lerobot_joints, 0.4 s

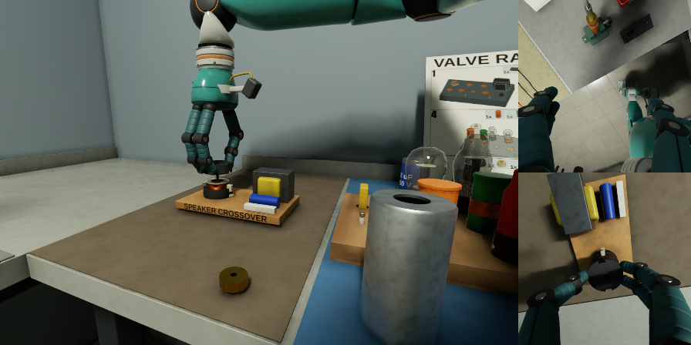R joints 114 71 -78 93 98 -87 -67, 564 -239 76, 0 1 -100, -42 91 1, 42, tips 0 -30 145, 12 29 146, -12 29 147. L joints 59 133 -5 113 -44 98 -60, 342 360 293, 0 0 -100, 0 -100 0, 126, tips 0 75 145, 12 -74 147, -12 -74 147. Torso joints 354. Base. Head -34 12. Camera 168 -53 149, 81 -55 -21, -57 -82 0
{"right_j1.pos": 114.0, "right_j2.pos": 71.1, "right_j3.pos": -78.4, "right_j4.pos": 92.8, "right_j5.pos": 98.5, "right_j6.pos": -86.9, "right_j7.pos": -67.4, "right_grip.pos": 33, "right_thumb_x.pos": 0.0, "right_thumb_y.pos": -30.1, "right_thumb_z.pos": 145.3, "right_index_x.pos": 11.5, "right_index_y.pos": 28.8, "right_index_z.pos": 146.4, "right_middle_x.pos": -11.5, "right_middle_y.pos": 29.1, "right_middle_z.pos": 146.6, "left_j1.pos": 59.2, "left_j2.pos": 133.5, "left_j3.pos": -5.2, "left_j4.pos": 113.1, "left_j5.pos": -43.7, "left_j6.pos": 97.8, "left_j7.pos": -59.9, "left_grip.pos": 100, "left_thumb_x.pos": 0.0, "left_thumb_y.pos": 75.1, "left_thumb_z.pos": 145.4, "left_index_x.pos": 11.5, "left_index_y.pos": -74.1, "left_index_z.pos": 146.5, "left_middle_x.pos": -11.5, "left_middle_y.pos": -74.1, "left_middle_z.pos": 146.5, "t1.pos": 354.1, "forward.pos": 0.0, "left.pos": 0.0, "turn_left.pos": 0.0, "pan.pos": -34.4, "tilt.pos": 12.0}

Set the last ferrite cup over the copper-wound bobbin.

{"right_j1.pos": 112.2, "right_j2.pos": 70.7, "right_j3.pos": -78.6, "right_j4.pos": 93.1, "right_j5.pos": 97.2, "right_j6.pos": -85.2, "right_j7.pos": -67.1, "right_grip.pos": 21, "right_thumb_x.pos": 0.0, "right_thumb_y.pos": -16.2, "right_thumb_z.pos": 141.7, "right_index_x.pos": 11.5, "right_index_y.pos": 18.8, "right_index_z.pos": 143.8, "right_middle_x.pos": -11.5, "right_middle_y.pos": 19.0, "right_middle_z.pos": 144.0, "left_j1.pos": 59.2, "left_j2.pos": 133.5, "left_j3.pos": -5.2, "left_j4.pos": 113.1, "left_j5.pos": -43.7, "left_j6.pos": 97.8, "left_j7.pos": -59.9, "left_grip.pos": 100, "left_thumb_x.pos": 0.0, "left_thumb_y.pos": 75.1, "left_thumb_z.pos": 145.4, "left_index_x.pos": 11.5, "left_index_y.pos": -74.1, "left_index_z.pos": 146.5, "left_middle_x.pos": -11.5, "left_middle_y.pos": -74.1, "left_middle_z.pos": 146.5, "t1.pos": 354.1, "forward.pos": -0.1, "left.pos": 0.0, "turn_left.pos": 0.0, "pan.pos": -34.4, "tilt.pos": 12.0}
